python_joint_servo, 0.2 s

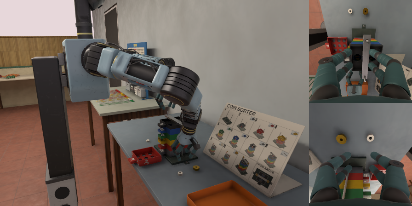R joints 71 53 -109 100 -95 46 46, 419 -177 84, 0 31 -95, -100 0 0, 43, tips 19 -29 131, 19 30 131, -19 30 131, -19 -30 131. L joints 85 25 -93 98 -95 86 73, 449 45 258, 1 1 -100, 100 0 1, 37, tips 19 27 131, 19 -27 131, -19 -27 131, -19 28 131. Torso joints 880. Base. Camera -63 -978 567, 38 89 -25, 92 -40 -2
right.servo_j([1.237, 0.918, -1.896, 1.740, -1.664, 0.796, 0.798])
right.gripper.move(0.043)
right.move_thumb(0.019, -0.029, 0.131)
right.move_index(0.019, 0.030, 0.131)
right.move_middle(-0.019, 0.030, 0.131)
right.move_ring(-0.019, -0.030, 0.131)
left.servo_j([1.490, 0.440, -1.625, 1.712, -1.667, 1.498, 1.282])
left.gripper.move(0.037)
left.move_thumb(0.019, 0.027, 0.131)
left.move_index(0.019, -0.027, 0.131)
left.move_middle(-0.019, -0.027, 0.131)
left.move_ring(-0.019, 0.028, 0.131)
torso.move(0.880)
base.move(0.000, 0.000, 0.000)

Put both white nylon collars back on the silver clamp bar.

right.servo_j([1.215, 0.898, -1.977, 1.780, -1.850, 0.788, 0.969])
right.gripper.move(0.021)
right.move_thumb(0.019, -0.017, 0.128)
right.move_index(0.019, 0.011, 0.126)
right.move_middle(-0.019, 0.012, 0.126)
right.move_ring(-0.019, -0.012, 0.126)
left.servo_j([1.485, 0.711, -1.622, 1.954, -1.665, 1.480, 1.252])
